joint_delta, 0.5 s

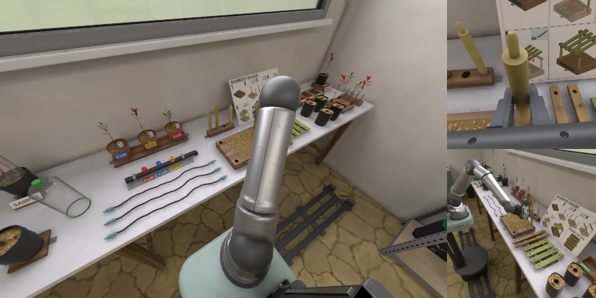R joints 45 39 -15 93 88 50 63, 542 -463 143, 82 -2 -57, -1 -100 1, 18. Torso joints 469. Base. Camera 0 108 661, 58 -36 -73, -53 -85 0

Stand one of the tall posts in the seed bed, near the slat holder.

R500513500503516500480492
